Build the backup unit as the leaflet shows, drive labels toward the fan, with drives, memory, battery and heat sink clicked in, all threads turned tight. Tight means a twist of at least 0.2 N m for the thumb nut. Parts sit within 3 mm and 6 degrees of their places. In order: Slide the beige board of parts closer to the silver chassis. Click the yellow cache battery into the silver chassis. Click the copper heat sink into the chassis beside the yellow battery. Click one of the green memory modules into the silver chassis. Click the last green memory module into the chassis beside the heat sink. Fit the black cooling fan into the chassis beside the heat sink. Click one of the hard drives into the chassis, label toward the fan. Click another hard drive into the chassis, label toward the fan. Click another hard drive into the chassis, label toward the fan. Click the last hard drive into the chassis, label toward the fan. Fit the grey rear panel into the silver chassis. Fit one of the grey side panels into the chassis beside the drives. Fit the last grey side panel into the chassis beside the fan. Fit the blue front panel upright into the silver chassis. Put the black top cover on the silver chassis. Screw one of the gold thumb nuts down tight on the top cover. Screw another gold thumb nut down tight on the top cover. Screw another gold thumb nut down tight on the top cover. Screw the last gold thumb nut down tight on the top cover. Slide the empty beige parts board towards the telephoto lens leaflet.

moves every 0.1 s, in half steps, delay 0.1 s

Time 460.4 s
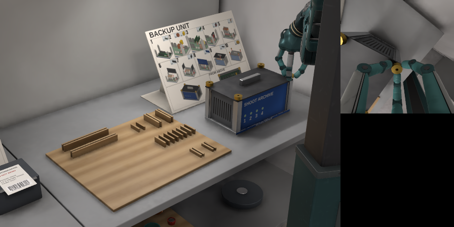C528 R603668643501600500573499431026t500477651i518510652m483510652e601616565

R500498500499380502500t500503501i499499501
R499498502499382502500t500501500i498499499m502499499
R497498501499440502500t500508497i490494495m511494495
R500498500499528502500t500513494i483490490m519489490
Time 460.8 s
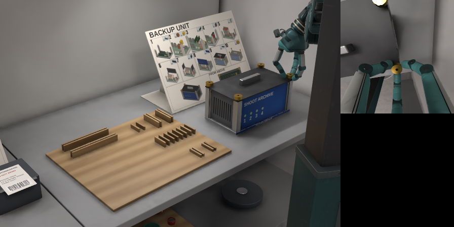C528 R603668643500600500600500505024t500479652i517510652m482510652e605606579

R501500498500594500500t500515493i480489489m522487488
R499498497500618500500t500510496i487492493m515491492
R498498499500620500500t500511495i485492492m517490491
R498500499500620500500t500512494i484491491m517490490
